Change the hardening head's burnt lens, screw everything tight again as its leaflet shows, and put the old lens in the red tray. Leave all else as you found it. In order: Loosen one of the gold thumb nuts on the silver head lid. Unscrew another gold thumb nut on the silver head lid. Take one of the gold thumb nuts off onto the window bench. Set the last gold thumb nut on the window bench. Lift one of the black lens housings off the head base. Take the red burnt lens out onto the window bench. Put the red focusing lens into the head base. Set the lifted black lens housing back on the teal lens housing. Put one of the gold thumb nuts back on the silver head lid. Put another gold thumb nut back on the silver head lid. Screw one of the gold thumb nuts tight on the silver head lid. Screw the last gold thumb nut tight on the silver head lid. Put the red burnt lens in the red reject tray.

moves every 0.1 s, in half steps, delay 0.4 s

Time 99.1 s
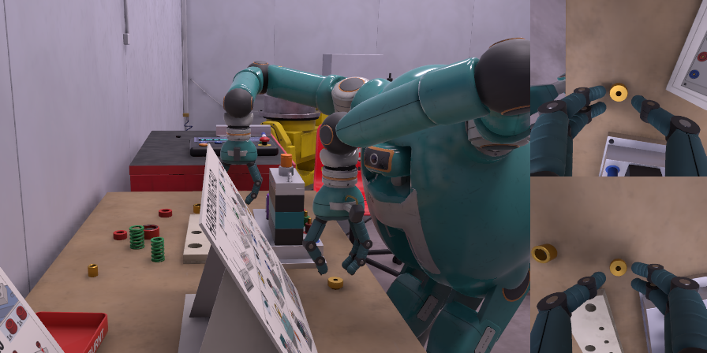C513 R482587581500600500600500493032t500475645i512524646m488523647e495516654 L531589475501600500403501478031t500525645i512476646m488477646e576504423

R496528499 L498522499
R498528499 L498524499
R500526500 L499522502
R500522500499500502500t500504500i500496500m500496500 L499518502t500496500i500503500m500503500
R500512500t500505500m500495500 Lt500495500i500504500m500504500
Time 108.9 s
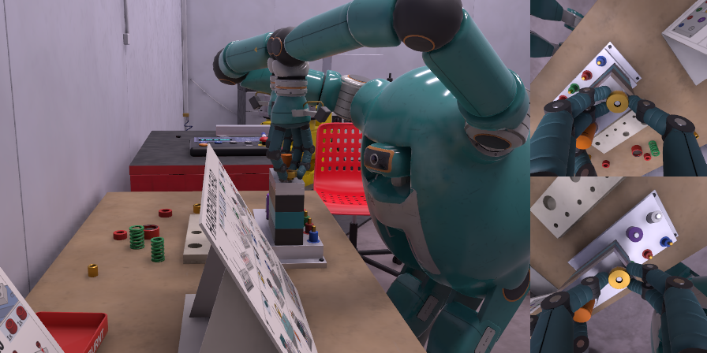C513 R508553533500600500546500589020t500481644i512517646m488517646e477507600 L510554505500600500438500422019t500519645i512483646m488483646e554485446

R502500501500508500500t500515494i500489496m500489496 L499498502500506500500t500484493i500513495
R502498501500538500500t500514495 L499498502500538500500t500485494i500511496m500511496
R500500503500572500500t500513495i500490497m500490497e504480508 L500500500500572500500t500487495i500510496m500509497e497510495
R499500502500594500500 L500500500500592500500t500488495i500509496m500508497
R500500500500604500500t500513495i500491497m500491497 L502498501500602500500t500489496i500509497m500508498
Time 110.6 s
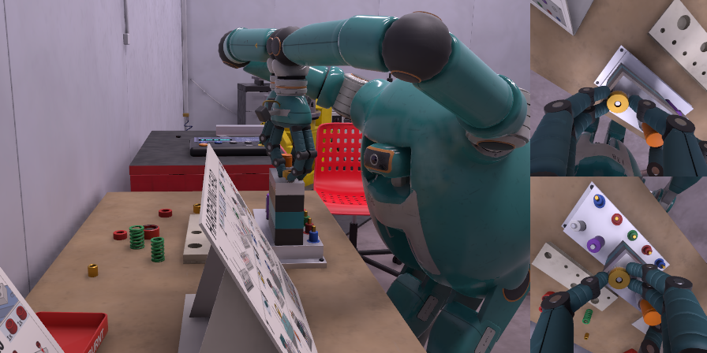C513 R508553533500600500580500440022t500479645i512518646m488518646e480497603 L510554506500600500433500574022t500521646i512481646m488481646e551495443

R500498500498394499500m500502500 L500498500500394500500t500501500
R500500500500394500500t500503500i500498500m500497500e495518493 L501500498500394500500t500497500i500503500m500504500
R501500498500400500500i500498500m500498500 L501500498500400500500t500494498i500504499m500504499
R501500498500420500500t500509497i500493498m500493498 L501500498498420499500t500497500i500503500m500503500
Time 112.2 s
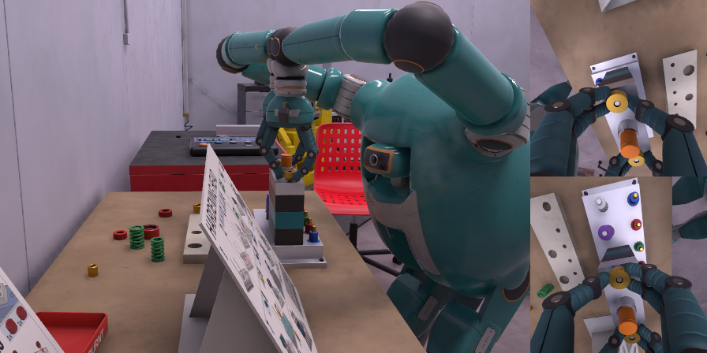C513 R508553533500600500599500484018t500481644i512516646m488517645e480499603 L510554506500600500406500535018t500518645i512483646m488483646e551493444

R500500500500410500500 L498500499500410500500e509476505
R500500500500396500500 L500500500500396500500
R498500499498392499500 L500498500500392500500
R498502499498392499500 L500504500500392497500
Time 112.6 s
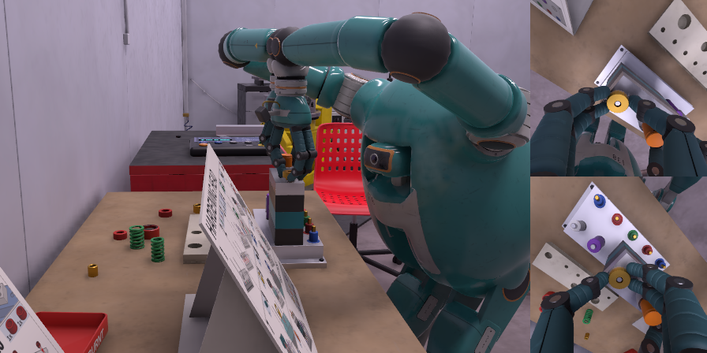C513 R508553533500600500580500440022t500479645i512518646m488519646e480497603 L510554506500600500433500574022t500521645i512481646m488481646e550495443

R500498497500394500500e493520492 L500500500498394499500e507476511
R501500498500394500500t500503501i500499501m500498501 L501500498500394500500t500498500i500502500m500502500
R502500501500402500500t500503500i500498500m500498500 L501498498500400500500t500493498i500505499m500505499
R500500500500414500500t500511497i500492498m500492498e497514495 L500498500500414500500t500485495i500511497m500511497
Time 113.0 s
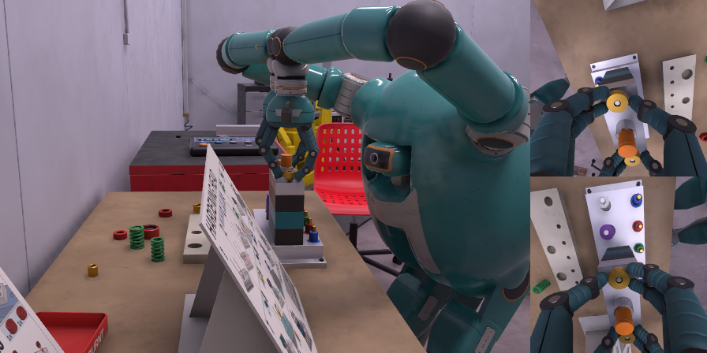C513 R508553533500600500599500511024t500478645i512518646m488519646e479501602 L510554506500600500400500509023t500521645i512480646m488480646e552491444

R500500500500448500500t500518492i500487495m500487495 L500500500500448500500t500480491i500515494m500515494
R502500501500484500500t500517493 Lt500483492i500513495m500513495
R502500501i500488496m500487496 Lt500484494
R502500501500500500500t500515494i500490497m500489496 Lt500485494i500512496m500512496
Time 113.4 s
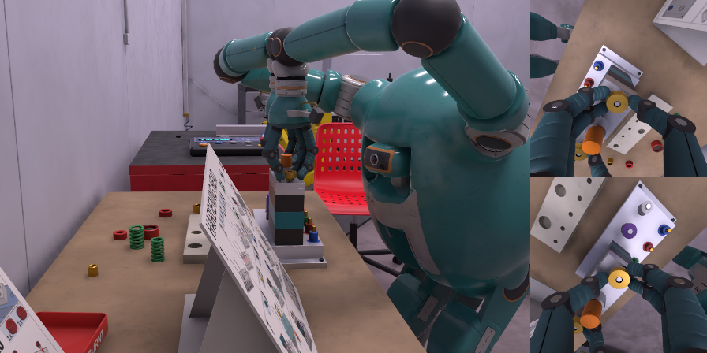C513 R508553533500600500563500578022t500479646i512518646m488519646e477506601 L510554505500600500423500436021t500520645i512481646m488481646e554486446

R502498501500506500500t500514495m500489497 L500498503500506500500m500511496
R502500501500538500500t500513495i500491497m500490497 L500500503500536500500t500486495i500511497m500511497
R502500501500572500500i500492497 L500500503500572500500t500487495m500510497e495510496
R502500501500594500500t500512496i500492498m500491497 L502498501500594500500i500510497
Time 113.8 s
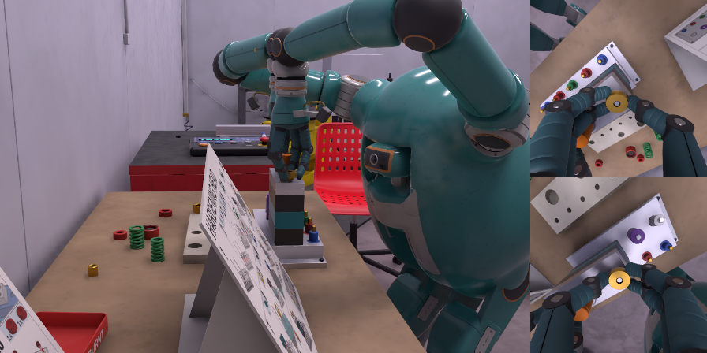C513 R508553533500600500543500590018t500481645i512516645m488517646e477507600 L510554505500600500440500420017t500518644i512483646m488483646e554485446

R500500500500604500500t500511496i500493498m500492497e508476503 L500500500500604500500t500488496m500508497
R500500500502606501500 L500500500500608500500t500489496i500508497
R500500500502606501500t500510497i500494498m500492498 L500500500502608501500t500490497m500507498
R500500500500608500500m500493498e508476506 L500500500502608501500t500491497i500507498m500506498e496518492
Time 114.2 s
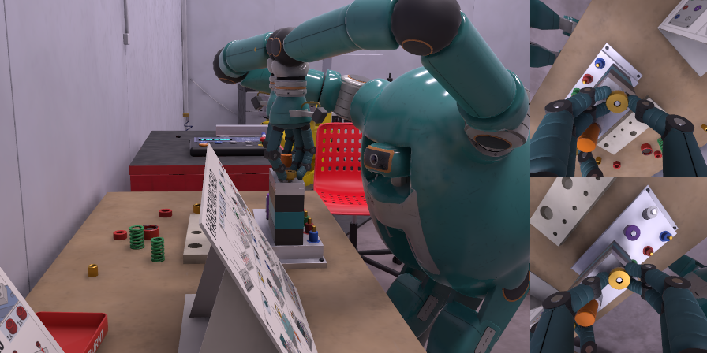C513 R508553533500600500566500575019t500481645i512516646m488517646e478506601 L510554505500600500421500439018t500518645i512483646m488483646e554486446

R500500500500608500500t500507498i500495499m500495499 L500500500500606500500t500493498i500505499m500504499
R500500500499600502500t500502499i500498499m500498499 L500500500500600500500t500498499i500502499m500502499
R500500500502580501500t500499500i500501500m500501500 L500500500500580500500t500501500i500499500m500499500
R500500500500514500500t500498500i500502500m500502500e504490501 L500500500500514500500t500502500i500498500m500498500
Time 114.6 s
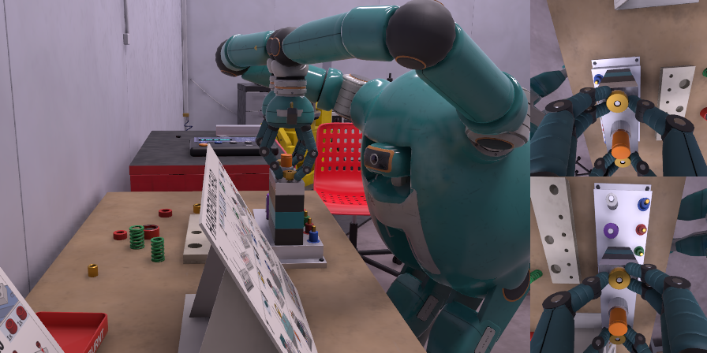C513 R508553533500600501600500505019t500481645i512516646m488517646e479501602 L510554506500600500401500515018t500519645i512483646m488483646e552492444

R498500499500446500500t500498500i500502500m500502500 L498500499500446500500t500502500i500497500m500497500
R498500499500410500500 L498500499500410500500i500498500e510476503
R500500500500396500500 L500500500500396500500
R500500500498394499500i500502500 L500500500500392500500
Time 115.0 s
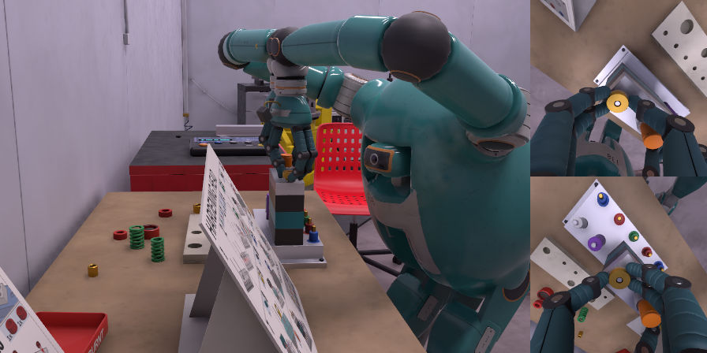C513 R508553533500600500578500437021t500480645i512517646m488519646e480497603 L510554506501600500436501577020t500520645i512482646m488482646e550496443

R500502500498392499500i500502500e492524497 L501502498498392499500i500499500
R498500499500394500500 L500498500498394499500t500501500m500499500
R501500498500394500500t500504500i500497500m500497500 L500498500500394500500t500497500i500503500m500503500e509476507
R501500498500402500500t500505499i500496499m500497499 L501500498500402500500t500495498i500504499m500503499
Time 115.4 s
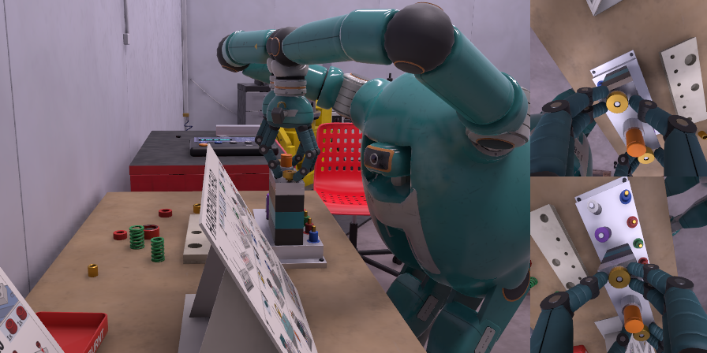C513 R508553533500600500600500490025t500478645i512519646m488520646e479500602 L510554506500600500404500530025t500522645i512480646m488479646e552492444

R500500500500420500500t500512496i500491497m500491497 L501500498500422500500t500497500i500503500m500502500
R500500500500486500500t500517492i500487495m500487495e500500500 L500500500500486500500t500495498i500504499m500503499
R502500501500554500500t500516493i500489496m500488496 L500500500500554500500t500487495i500509497m500509497
R502500501500590500500t500517493i500488496m500487496 L499500502500590500500t500480491i500515494m500515494
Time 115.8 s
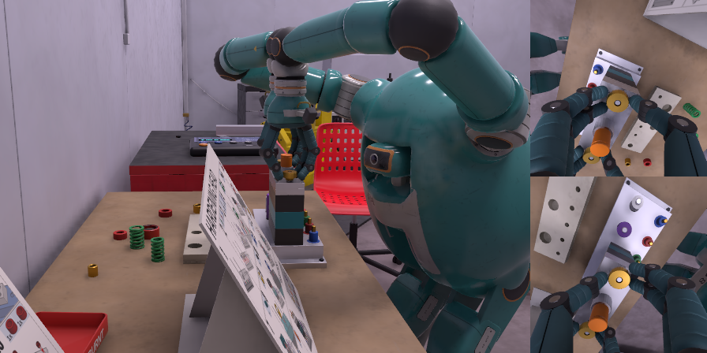C513 R508553533500600500575500566025t500478645i512520646m488520646e478505601 L510554506500600500413500450025t500522645i512479647m488479646e553487446

R502500501500604500500t500518493i500488496m500487496e507474508 L500500503500604500500t500482492m500514495e492520494
R502498501502608501500 L502500501502608501500t500483493
R502498501502608501500t500517493 L502500501502606501500i500514495
R502500501500608500500 L500500500500606500500m500512496e492518497
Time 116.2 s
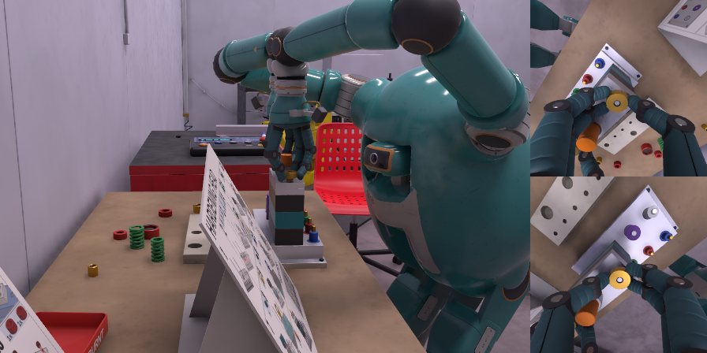C513 R508553533500600500566500575019t500482644i512517645m488517645e478506601 L510554505500600500420500439019t500519645i512482646m488482646e554486446

R502500501500606500500t500512495i500492497m500491497e508478506 L500498500500608500500t500487495i500510497m500509497
R500500500500598500500t500504499i500497499m500497499 L501498498500600500500t500496499i500503499m500503499
R500500500502580501500t500499500i500501500m500501500 L501500498500578503500t500501500i500499500m500499500
R500500500500516500500t500498500i500502500m500502500e503492502 L501500498499514502500t500502500i500498500m500498500
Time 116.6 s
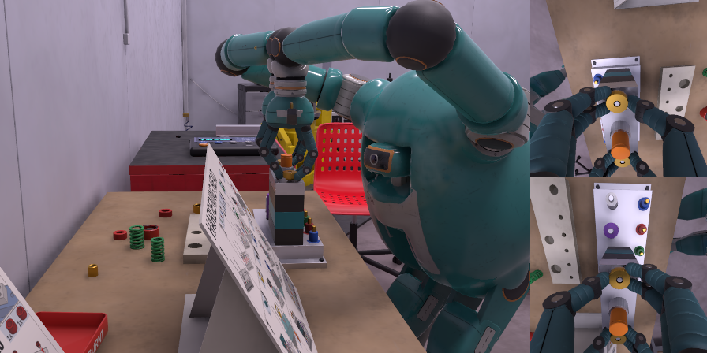C513 R508553533500600500600500505018t500482645i512516645m488517646e479501602 L510555506500600500401500515017t500518644i512483646m488483645e552492444

R500500500500446500500t500498500i500502500 L500500497500448500500
R500500500500410500500m500501500 L498500499500410500500
R500500497500396500500 L500500500500396500500t500499499e507478508
R498500499500392500500e494518495 L500500500500394500500
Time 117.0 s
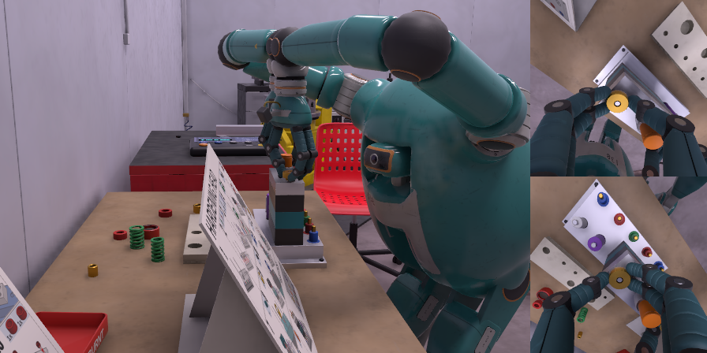C513 R508553533500600500578500437020t500481645i512517646m488518646e480497603 L510554506500600500436500576020t500519645i512482646m488482646e550495443

R500500500498392499500 L500500500501392498500
R500500500498392499500 L500500500501392498500
R501502498500394500500t500503501i500498501m500498501e495520491 L500500500498394499500t500503501i500502501m500502501
R501500498500402500500t500504499i500498500m500497500 L501500498498400499500t500495499i500504499m500504499
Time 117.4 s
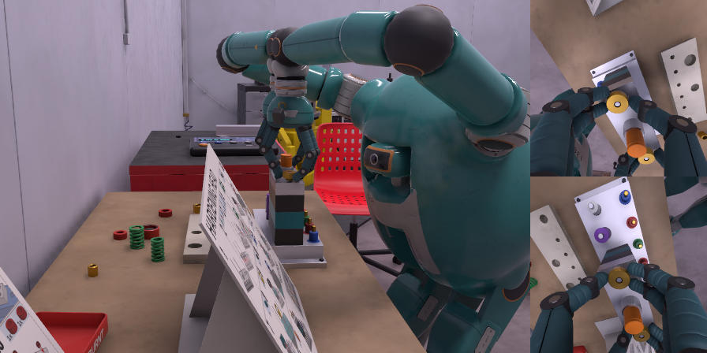C513 R508553533500600500599500490024t500478645i512519646m488520646e479500602 L510554506500600500405500530023t500521645i512481646m488480646e552492444

R500500500500414500500t500512496i500492498m500492498 L500500500500414500500t500487496i500510497m500510497e511474509
R500500500500448500500t500519492i500487495m500487495 L500500500500448500500t500480492i500515494m500514495
Rt500516493i500489496m500489495 Lt500483493
R502498501500498500500t500516494i500489497m500488496 Lt500482493i500515495m500515495
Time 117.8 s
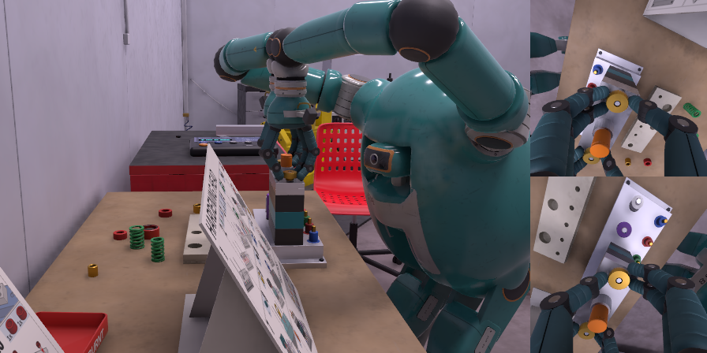C513 R508553533500600500575500566024t500478645i512519646m488520646e478505601 L510554506500600500413500451023t500521644i512480646m488480646e553487445

R502498501t500515495i500490497
Rt500514495m500489497
Ri500491497m500490497 Lt500483493i500514495m500513495
Rt500512495i500493497m500492497 Lt500484494i500513496m500512496
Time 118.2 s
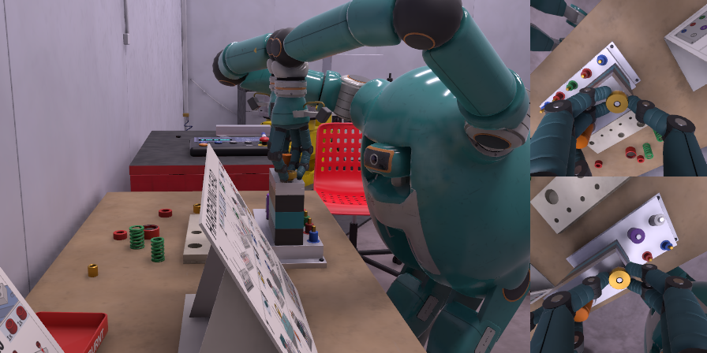C513 R508553533500600500543500590019t500481645i512516646m488517646e477508600 L510555505500600500440500420018t500518644i512483646m488483646e555484447

Rt500510496i500494498m500493497 L499498502t500486494i500511496m500511496
Rt500509497i500495498m500494498 Lt500487495m500510496
Rt500508497 Lt500488495i500510496
Lm500509497
Rm500494498 Lt500489496
R500500500500520500500 L500498503500520500500i500509497
R500500500500556500500t500510497 L500498503502554501500
R500500500500584500500e505480507 L499500502502584501500
R502500501500600500500 L499500502500602500500
R502500501500604500500 L499498502500606500500
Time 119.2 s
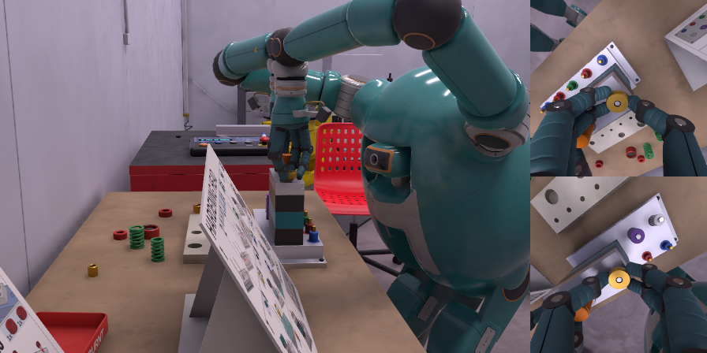C513 R508553533500600500545500589020t500480645i512517646m488517646e477507600 L510554505500600500438500421018t500518645i512483646m488483646e554484447

R500500500502606501500e505478504 L499500502502606501500t500489496m500507497
R500500500502608501500 L499500502502608501500t500490496i500508497
R502500501500610500500e509474507 L499498502500608500500e491518498
R502500501500604500500t500504498i500497499m500497499 L499500502500604500500t500495498i500504499m500504499
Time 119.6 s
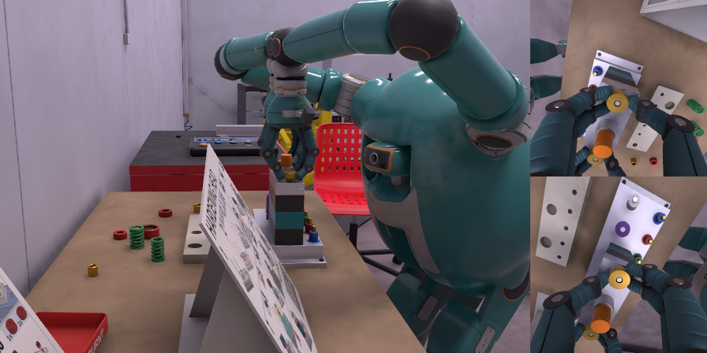C513 R508553533500600500590500544019t500481645i512517646m488517646e478504602 L510554506501600500403501475018t500519645i512483646m488483646e553488445

R500500500500594500500t500501500i500499500m500500501 L502498501500596503500t500501500i500501500m500501500
R500500500500550500500t500499500i500502500m500501500 L500498500502550501500t500502500i500499500m500499500
R500500500500476500500t500497500i500503500m500503500 L500500500500476500500t500503500i500498500m500498500
R500500500500424500500e495512496 L500500500498424499500
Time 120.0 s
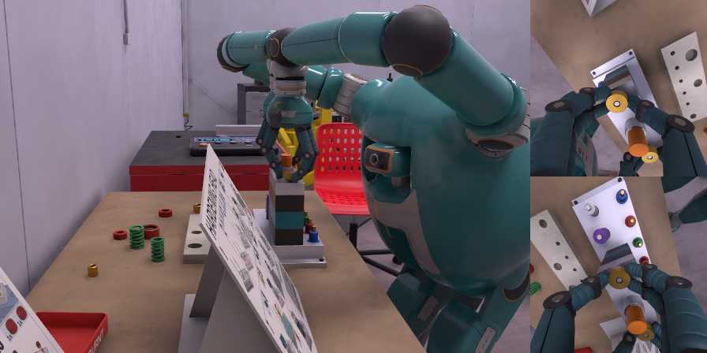C513 R508553533500600500593500464019t500481645i512517646m488517646e480499603 L510555506501600500415501553018t500518644i512482646m488482646e551493444

R498500499500402500500 L500500500498402499500t500501500
R498500499500394500500 L500500500500394500500e508474509
R500500500500394500500i500501500m500501500e494520495 L498502499500392500500t500499500
R500498500498392499500i500502500 L498500499500392500500
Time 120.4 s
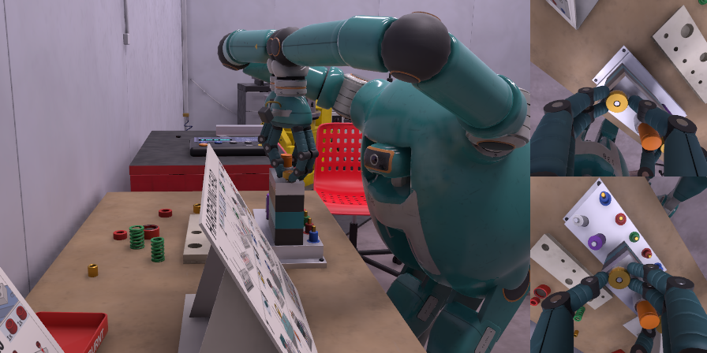C513 R508553533500600500588500453024t500478646i512519646m488520647e480498603 L510554506500600500423500564023t500521645i512480647m488480646e550495443

R500500500498390499500i500502501m500501500 L500498500500392500500
R500502500500398500500t500502500i500500501m500499500e496516492 L501500498498398499500t500501500i500501499
R500500500500406500500t500509497i500494498m500493498 L501500498500406500500t500495499i500506498m500505499
R500500500500450500500t500501500i500499500m500499500 Lt500487495i500512496m500511496
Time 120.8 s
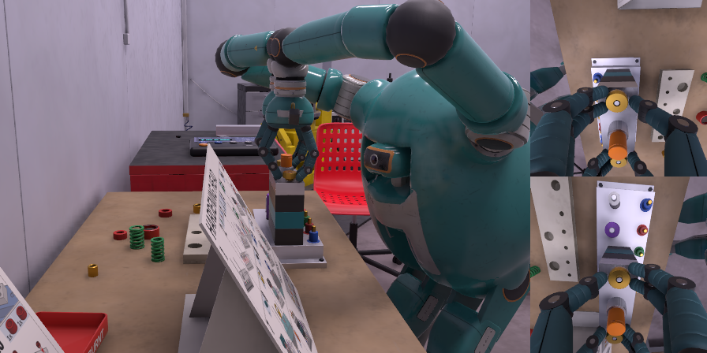C513 R508553533500600500595500530027t500477645i512520646m488521647e479502602 L510555506500600500401500489024t500521645i512479647m488480646e552490445

R500500500500522500500t500508497i500494498m500494498 L500500500500522500500t500480492i500516494m500516494
R502500501500576500500t500515494i500490497m500489496 L499500502500576500500t500484494i500513496m500511496e491514498
R502500501502600501500t500518493i500488496m500487496 L499498502500600500500t500488496i500511497m500508498
R502500501502608501500t500518493i500489496m500488496 L500498500500608500500
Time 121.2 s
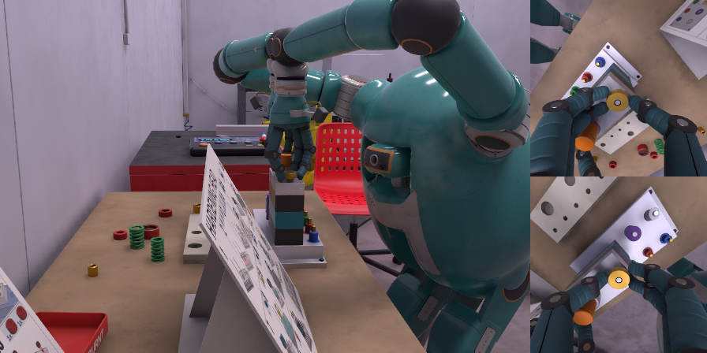C513 R508553533500600500552500586022t500480645i512519646m488519646e477506601 L510554506500600500432500426021t500520645i512481646m488482646e554486446

R500500500500606500500t500518492i500489496m500488496e507474508 L500500500500606500500i500512496m500509497e493520492
R502500501500608500500 L500500500500608500500t500486494i500513495m500511496
R502500501500608500500 L500500500502608501500i500514495m500512496
R502500501500604500500t500509497i500494498m500494498 L500500500502602501500t500493497i500507498m500506498
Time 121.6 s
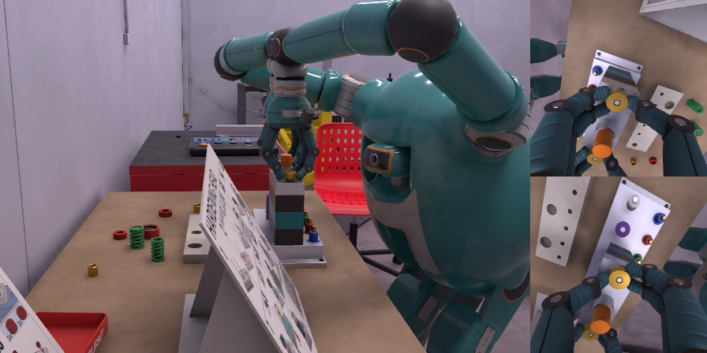C513 R508553533500600500590500544018t500481644i512516645m488517645e478504601 L510554506500600500403500475018t500518644i512482646m488483646e553488445

R502500501502594501500t500500501i500499500m500499500e509476505 L500500500500594500500t500501500i500500501m500499500e495512496
Rt500498500i500502500m500501500 L498500499500550500500t500501500i500498500m500498500
R500500500500476500500m500502500 L498500499500478500500t500502500i500498500m500498500
R498500499498424499500 L498500499500424500500
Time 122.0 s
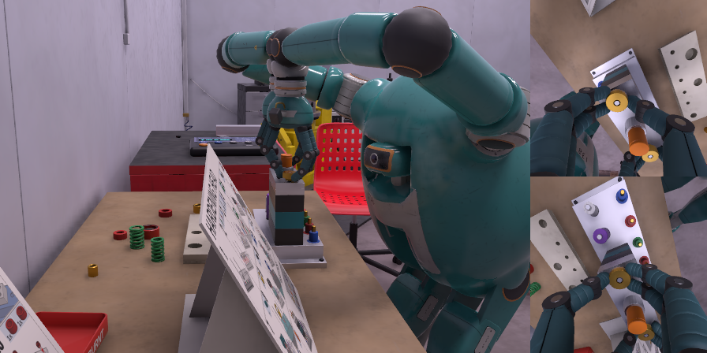C513 R508554533500600500593500464018t500482644i512516645m488517645e479500603 L510555506500600500415500553018t500518644i512482646m488483646e551494444

R498500499498402499500e492522497 L498500499500402500500
R498500499500394500500 L500500500500394500500
R500500500500392500500e493518492 L502500501498392499500t500499500
R500500500500394500500 L500500500498394499500
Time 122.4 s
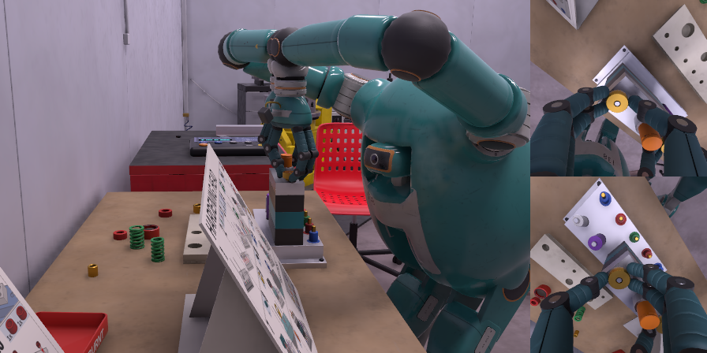C513 R508553533500600500588500453023t500479645i512518645m488519646e480497603 L510555506501600500423500564023t500521645i512480646m488480646e550495444

R500500500500392500500 L500498500500392500500e511472509
R501500498500396500500t500501500i500500501 L500498500500396500500t500502501m500499501
R501500498498406499500t500509497i500494498m500493498e497516495 L501500498500406500500t500494498i500507498m500505499
R500500500500430500500t500517494i500488496m500487496 L501502498500430500500t500485495i500513496m500511497
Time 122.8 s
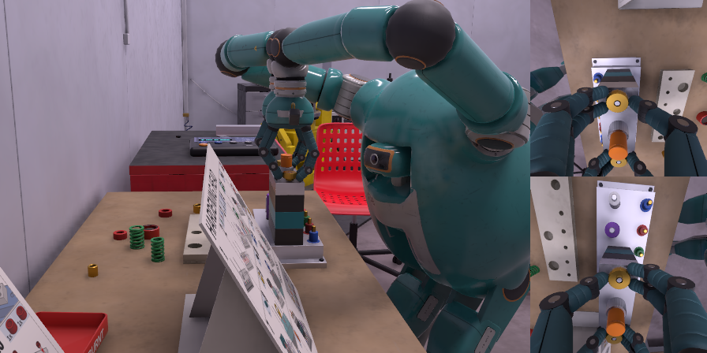C513 R508553533500600500595500530023t500479645i512519645m488520646e479502602 L510555506501600500401500489023t500521644i512480647m488480646e552491445

R500500500500468500500t500519492i500487495m500486495 L500500500500468500500t500480492i500516494m500516494
Rt500519493i500487496m500487496 Lm500513495
Rm500486496 Lt500487495i500512496m500508497
Lt500488496i500511497m500507498
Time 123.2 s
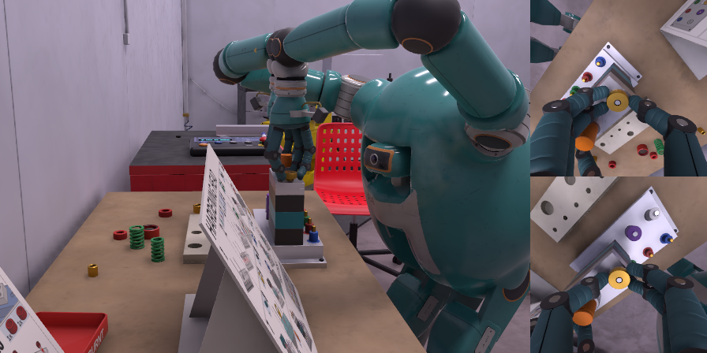C513 R508553533500600500550500587020t500480644i512517645m488518645e477507601 L510555506500600500434500425021t500520644i512481646m488482646e554485446

R502500501500520500500t500518492m500486495 L502498501500520500500t500489496
R502500501500556500500t500517493i500488496m500487495 L502500501500556500500
R502500501500584500500t500516493i500489496m500488495 L502500501500584500500i500510497m500506498
R502500501502598501500t500515494i500490497m500489496e506476505 L500500500500598500500t500490496i500509497e491520495
R502500501502606501500 L500500500500606500500m500505498
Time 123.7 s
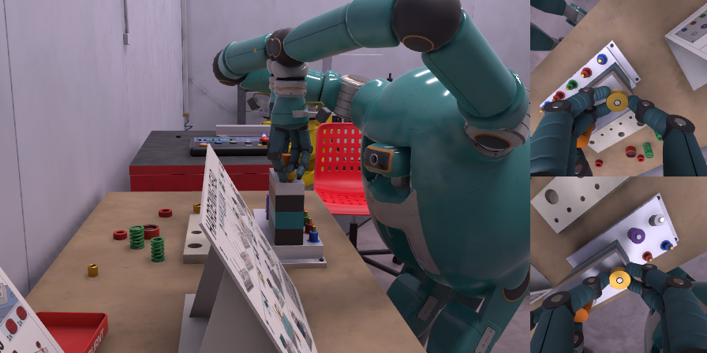C513 R508553533500600500543500590018t500482644i512516645m488517646e477507600 L510555506500600500440500420018t500518644i512482646m488484645e554485447

R502500501500606500500i500491497 L500498500502608501500t500491497
R500500500500606500500t500514494m500490496e508476506 L500500500502606501500e493522492
R500500500502608501500 L500500500500606500500t500489496i500511497m500507498
R500500500502604501500t500507498i500495499m500495499 L500500500499602502500t500494498i500505498m500504499
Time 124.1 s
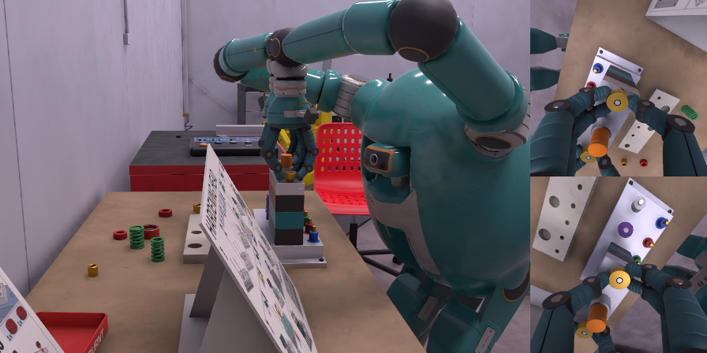C513 R508553533500600500585500553018t500482645i512516645m488517646e478504601 L510555506501600500406501465018t500518645i512482646m488484646e553489445

R500500500500596500500t500500501i500499500m500499500 L498500499502596501500t500500499i500501500m500501500e494516498
R500500500500550500500t500498500i500501500m500501500 L498500499502550501500t500502500i500498500m500499500
R500500500500476500500t500498500i500502500m500502500e500500500 L498500499500476500500t500502500i500498500m500498500
R498502499500424500500t500499499 L497500498500424500500
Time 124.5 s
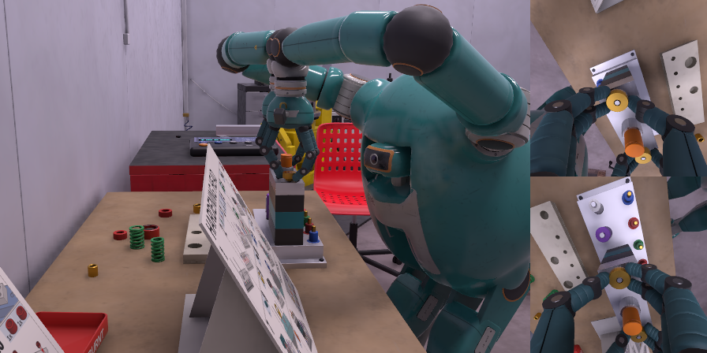C513 R508553533500600500597500474018t500481645i512516646m488517646e480499603 L510555506501600500410501544019t500518645i512482646m488483646e551494444

R498500499498400499500 L498500499500400500500
R498500499498394499500e492522497 L500500500498394499500
R500500500500392500500 L500500500498392499500
R500500500500392500500 L500500500500392500500m500501499
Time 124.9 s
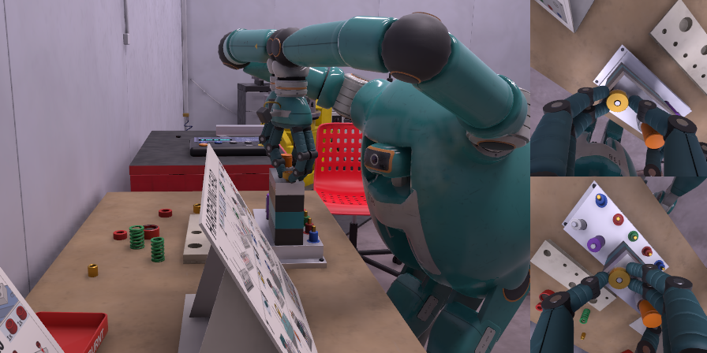C513 R508553533500600500584500445023t500479645i512518646m488519646e480497603 L510555506500600500429500570023t500521645i512480647m488481646e550495443

R500502500500392500500e494520495 L500500500500392500500i500499500m500499500e508476509
R500500497500396500500t500499500 L500498500500398500500i500501500m500501500
R501500498498406499500t500507498i500494498m500495498 L502500501500406500500t500492498i500507498m500506499
Rt500515495i500488496m500489496 Lt500484494i500514495m500512496
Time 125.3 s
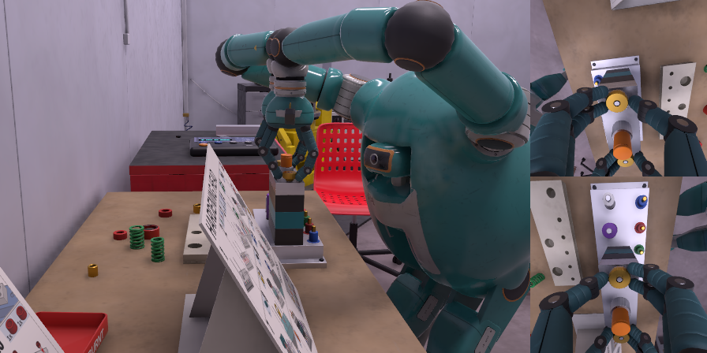C513 R508553533500600500598500520024t500478645i512519646m488520646e479502602 L510555506500600500400500499024t500521645i512479646m488480646e552491445

R500500500500522500500t500520492i500485494m500485495e503490502 L500500500500522500500t500481492i500516494m500514495e500500500
R500500500502576501500t500518493i500487495 L500500500500576500500
R502498501502600501500t500518493i500486495m500486496 L502498501500600500500t500482492i500516494m500512496
R502498501500606500500e507476508 L500498500500606500500
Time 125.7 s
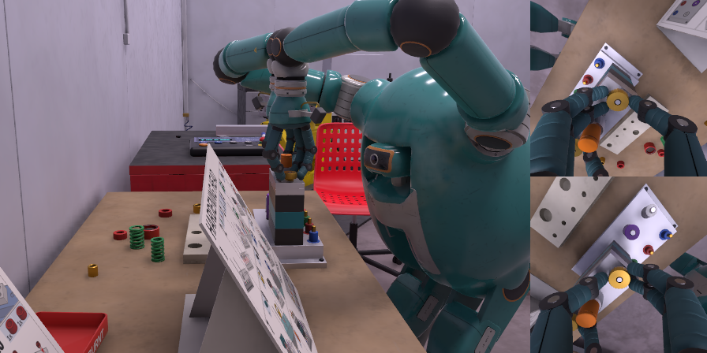C513 R508553533500600500556500583023t500479644i512518646m488519646e477507600 L510555506500600500429500429022t500520645i512480646m488482646e554486446

R502500501499606502500 L500500500500606500500
R502500501502606501500m500486495 L501498498502606501500e495518493
R500500500500608500500t500517493i500488496m500487495 L500498497502608501500
R500500500500604500500t500509497i500494498m500493498 L500500497500604500500t500491497i500508498m500506498
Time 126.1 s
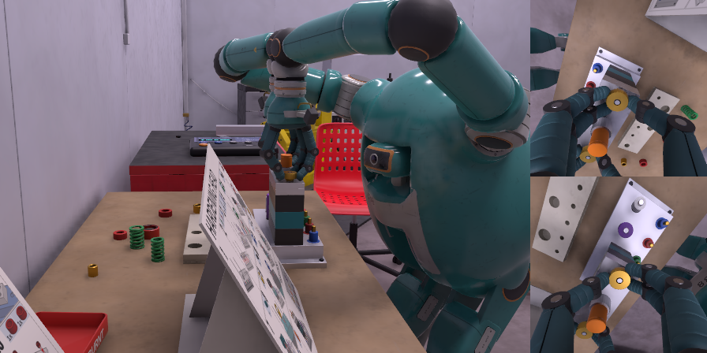C513 R508554533500600501585500552018t500481644i512516645m488517645e478505601 L510555506500600500406500465017t500518644i512482646m488485645e552489445

R500500500500596500500t500500499i500499500m500500501e509476505 L498498499499596502500t500499500i500500501m500501500
R500500500500550500500t500498500i500501500m500501500 Lt500501500i500498500m500499500
R498500499500478500500t500498500i500502500m500502500 L497500498500476500500t500501500m500499500
R498500499500424500500 L497502498500422500500e506482505
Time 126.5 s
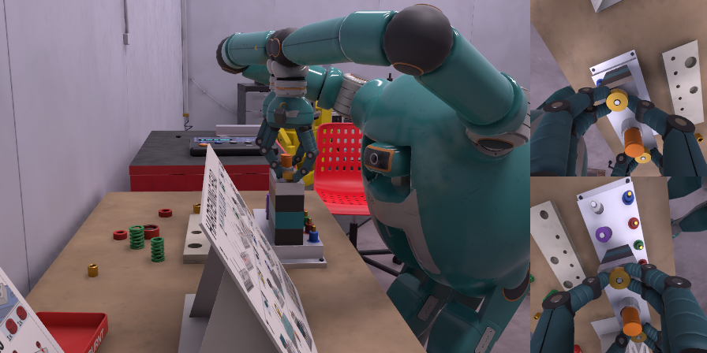C513 R508554533500600500597500474018t500481644i512516645m488517646e479500603 L510555506500600500410500544017t500518644i512482646m488485645e551494444

R498500499500400500500 L497500498500400500500
R500500500500394500500e492522494 L500500500500394500500t500500499m500501499
R500500500500394500500 L500498500500392500500m500502499
R500500500500392500500e494520495 L500500500500392500500
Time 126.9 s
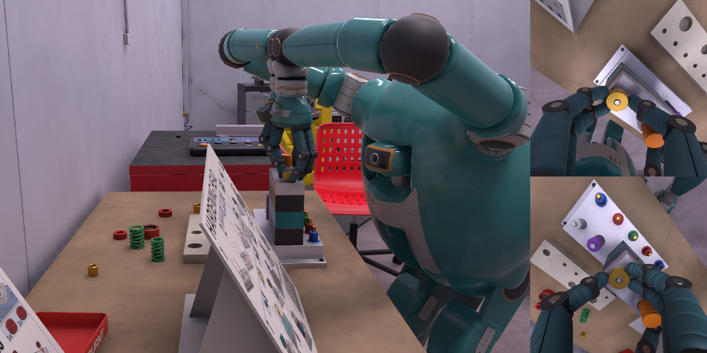C513 R508553533500600500584500445023t500479645i512518646m488519646e480497603 L511555506500600500429500570022t500520645i512480646m488483646e550496444

R498502499500392500500 L500502500500392500500m500502499
R500500497500398500500e494520495 L501500498498398499500t500502501i500499500m500499500
R501500498500406500500t500508498i500494499m500494499 L501500498500406497500t500495499i500505499m500504499
R500500500500430500500t500516494i500488496m500488496 L500500500500430500500t500487496i500511497m500510497
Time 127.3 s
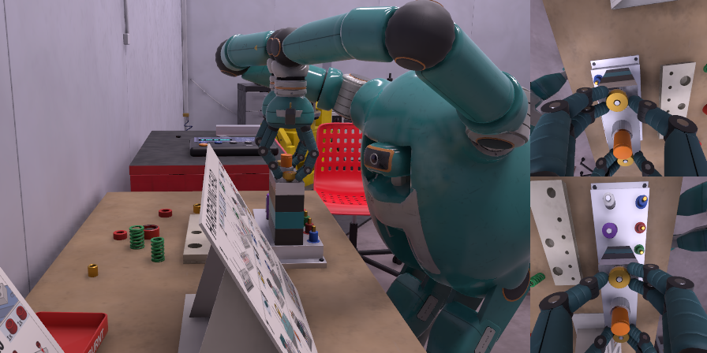C513 R508553533500600500598500520024t500478645i512519646m488520646e479502602 L510554506500600500400500499022t500520644i512480646m488482646e552490445

R500500500500468500500t500519492i500485494m500485494 L500500500500468500500t500481492i500515495m500514495
Ri500487495m500486495 Lm500512496
R502500501t500518493i500487495m500485495 Lt500482493i500514495m500513496
R502500501500500500500
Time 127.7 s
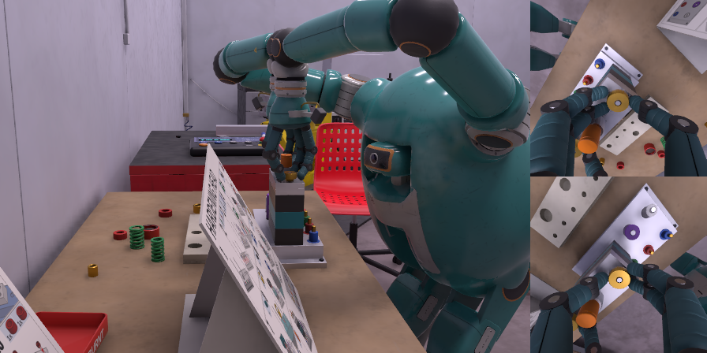C513 R508553533500600500555500583022t500479644i512518646m488519646e477507601 L510555506500600500430500429023t500521644i512480646m488482645e553486446

R502500501500520500500e502490504 L502500501500520500500
R502500501500556500500 L502500501500556500500e501504496
R502500501500584500500 L502500501502584501500
R502500501500598500500 L500500500502600501500
